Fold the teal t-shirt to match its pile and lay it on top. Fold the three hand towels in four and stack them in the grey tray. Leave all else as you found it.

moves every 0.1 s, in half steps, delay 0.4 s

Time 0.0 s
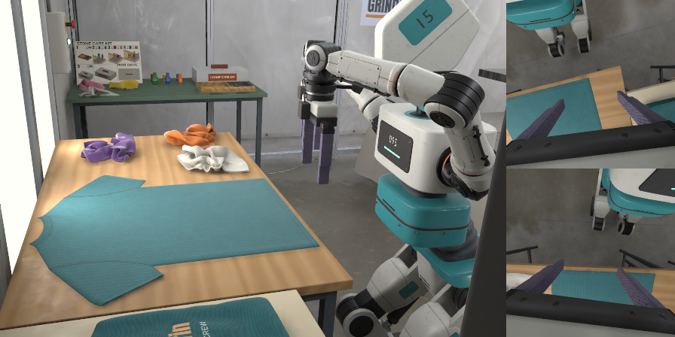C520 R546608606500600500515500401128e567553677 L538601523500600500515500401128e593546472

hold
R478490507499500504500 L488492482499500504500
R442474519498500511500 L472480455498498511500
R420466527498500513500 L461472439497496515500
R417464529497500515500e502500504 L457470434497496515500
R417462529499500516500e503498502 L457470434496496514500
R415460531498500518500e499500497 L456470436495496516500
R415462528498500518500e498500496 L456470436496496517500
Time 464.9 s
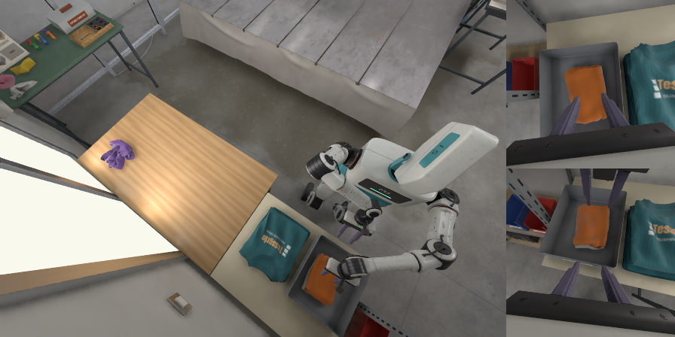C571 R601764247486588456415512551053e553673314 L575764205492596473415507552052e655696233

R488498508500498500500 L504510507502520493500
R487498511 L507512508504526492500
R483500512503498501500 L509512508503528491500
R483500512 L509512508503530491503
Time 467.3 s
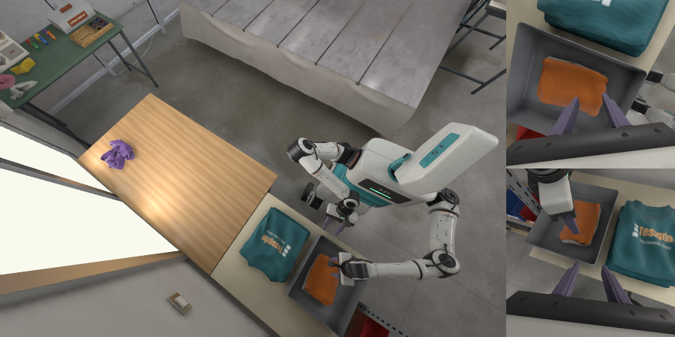C571 R584763258492590457410512542053e536680336 L587780214498600494517506598055e663705224

R480500509500496500500 L506532506506528498500
R478500511499494498500 L504544505504524499500
R483500512 L503554501502516499500
R488500508500498500500 L502558499500508500500
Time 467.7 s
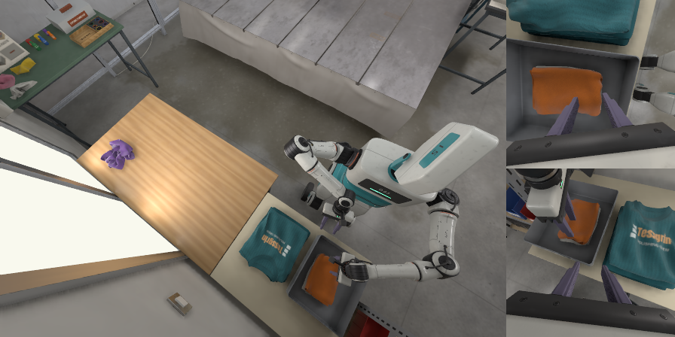C571 R581763259493590457409512539053e534682339 L589783215499600498537502593058e664707222

R493498504501498502500 L500550500500504500500
R495498504 L500536500
L500520500
hold
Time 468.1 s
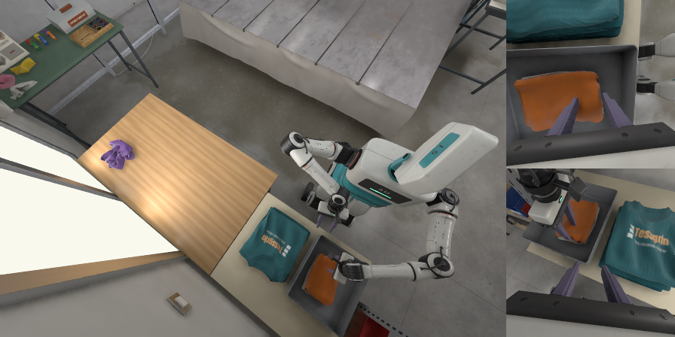C571 R577763261495590456408513536053e531687345 L589793216500600500551500586058e664713221

hold
hold
L499502498500500500491
L496502495500500500483
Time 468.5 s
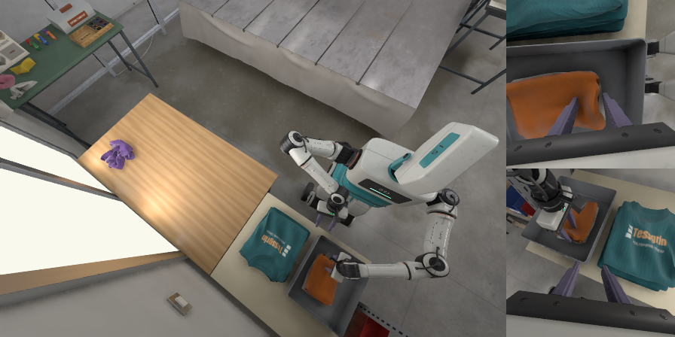C571 R576763262495590456407512535053e531687347 L589799216500600500552500585058e663717221

L496502493
L496502493502500499475
L495502491
L496502495502500499490
L496502493
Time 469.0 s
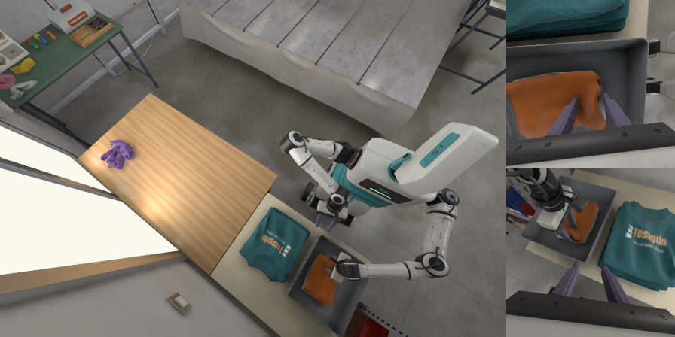C571 R576763262495590456407512535053e531687347 L589799215500600500553501585058e663717221

L498502492499500498490
L497502490
L497502490500498500491
L495502491
